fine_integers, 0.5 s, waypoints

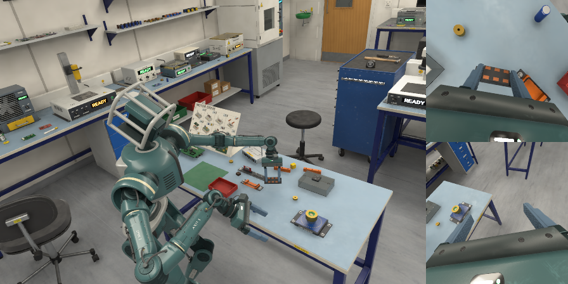R 536 -221 1072, 82 6 -57, 8 -100 0, 110. L 536 343 845, 5 -46 -89, -100 -6 -2, 57. Base. Camera 620 -1006 1883, -24 83 -50, 97 22 -12
53625,-22077,107162,-27535,-1095,-14393,11000,53566,34284,84497,20245,-19070,5165,5719,0,0,0

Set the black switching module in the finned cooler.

53623,-22089,107123,-27351,-1021,-14469,11000,53092,34289,85189,15794,-24544,2160,5103,-7,-7,-1
